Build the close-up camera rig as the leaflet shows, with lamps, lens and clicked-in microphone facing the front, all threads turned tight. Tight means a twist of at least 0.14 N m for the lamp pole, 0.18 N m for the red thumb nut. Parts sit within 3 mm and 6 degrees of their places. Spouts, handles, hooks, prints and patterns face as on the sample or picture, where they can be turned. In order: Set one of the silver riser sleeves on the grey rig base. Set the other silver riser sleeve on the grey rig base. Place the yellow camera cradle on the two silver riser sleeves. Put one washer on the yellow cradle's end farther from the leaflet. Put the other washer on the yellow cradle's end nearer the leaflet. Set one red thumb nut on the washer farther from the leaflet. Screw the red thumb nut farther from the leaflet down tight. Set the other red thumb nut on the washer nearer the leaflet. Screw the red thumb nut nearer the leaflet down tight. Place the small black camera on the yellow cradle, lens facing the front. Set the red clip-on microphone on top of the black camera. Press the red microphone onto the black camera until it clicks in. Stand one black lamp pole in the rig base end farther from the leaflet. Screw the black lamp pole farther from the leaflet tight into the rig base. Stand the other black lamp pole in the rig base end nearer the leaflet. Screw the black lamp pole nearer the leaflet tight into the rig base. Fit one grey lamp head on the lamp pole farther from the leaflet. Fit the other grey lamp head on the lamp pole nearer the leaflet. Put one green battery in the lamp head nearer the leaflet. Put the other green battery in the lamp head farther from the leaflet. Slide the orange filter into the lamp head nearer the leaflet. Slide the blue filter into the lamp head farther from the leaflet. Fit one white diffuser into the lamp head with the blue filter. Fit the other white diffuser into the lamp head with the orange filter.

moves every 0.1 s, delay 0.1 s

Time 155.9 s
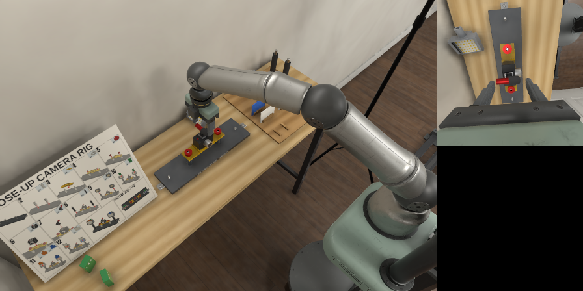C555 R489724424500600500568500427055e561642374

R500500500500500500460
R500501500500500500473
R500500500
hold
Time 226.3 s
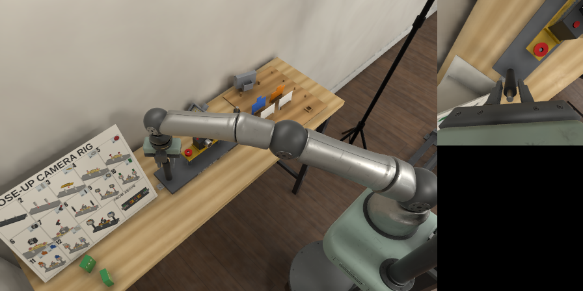C555 R458742397499600500598501518033e545671373

R499501499500446500500
R500500499500445500500
R500500501500445500500
R500500500500445500500
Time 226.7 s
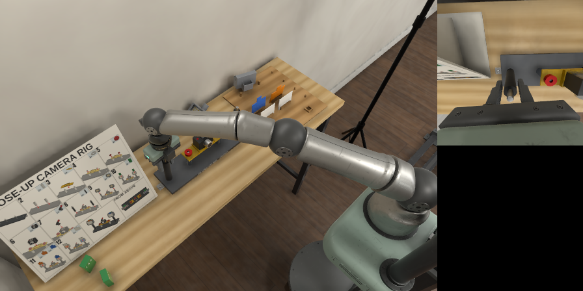C555 R458742397500600500552500585033e546671375

R500501499500445500500
R500500500500446500500
R500500500500445499500
R501500500501445499500
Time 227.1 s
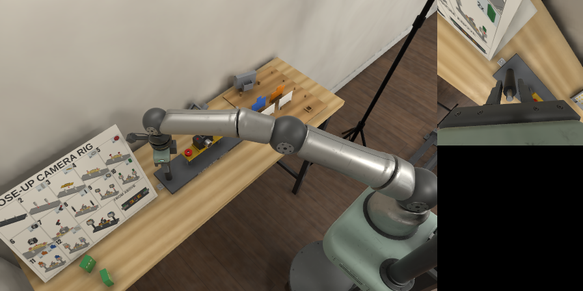C555 R458742397500600500471500596033e546672378

R501500500500445500500
R500499500500446500500
R500501500500446500500
R500500499500445500500
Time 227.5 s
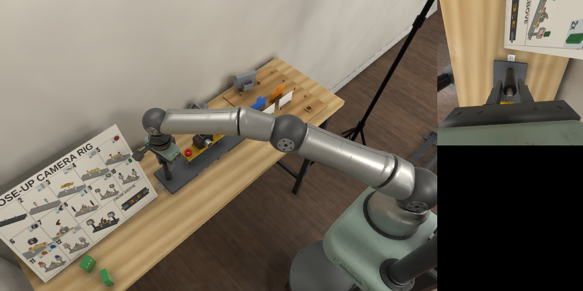C555 R458742397501600500409500542033e546672379

R501499500500445500500
R500500500500445500500
R500500500500445500500
R500500500500445500500
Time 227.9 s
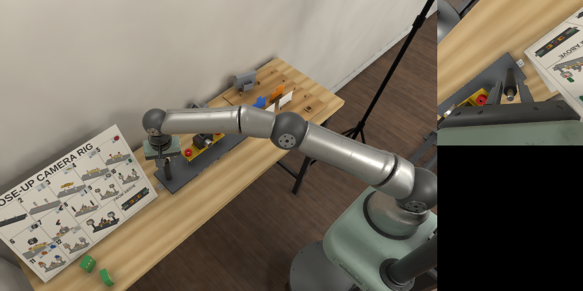C555 R459742397500600501408500460033e547672381

R500500501500449500478
R500500500500469500500
R501500500500490500500
hold
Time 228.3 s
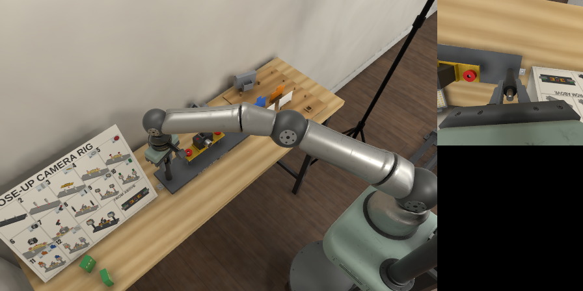C555 R459742397500600501446501416024e548672383

hold
hold
R500500500500524500500
R500500500500547500500
R500500500500555500500
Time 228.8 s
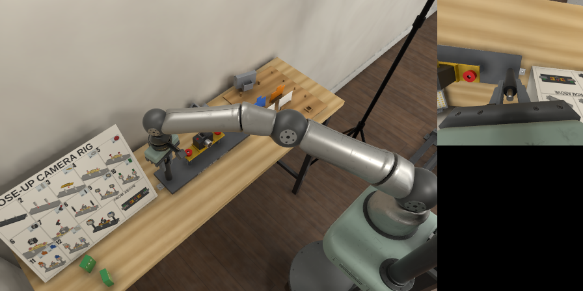C555 R459742397500600501428500431024e547672382

R500500500500555500500
R500500500500555500500
R500500500500555500500
R500500500500555500500
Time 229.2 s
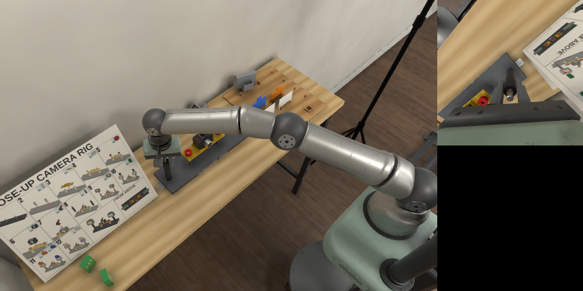C555 R458742397500600500400500508024e546672380

R500500500500555500500
R500500500500555500500
R500500500500554500500
R499500500500554500500
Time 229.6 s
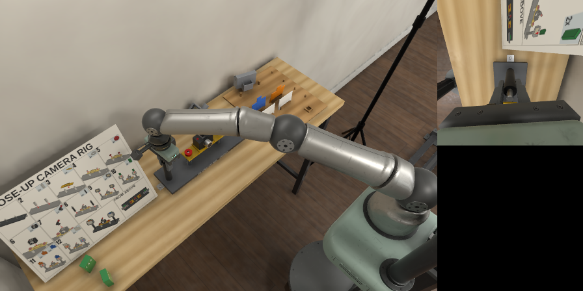C555 R458742397501600500440500580024e546672378

R499500501500555500500
R500500501500555501500
R500500501500555501500
R499500501500555500500
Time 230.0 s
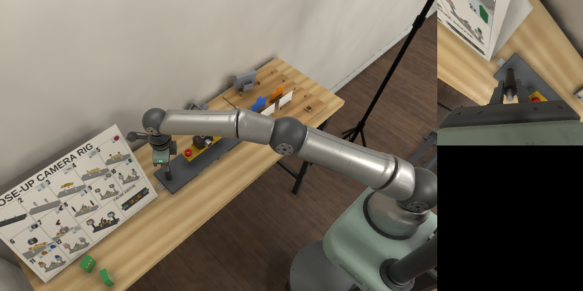C555 R458742397500600500520500598024e546671376

R499500501500555500500
R500500501500555500500
R500500501500555500500
R500500501500555500500
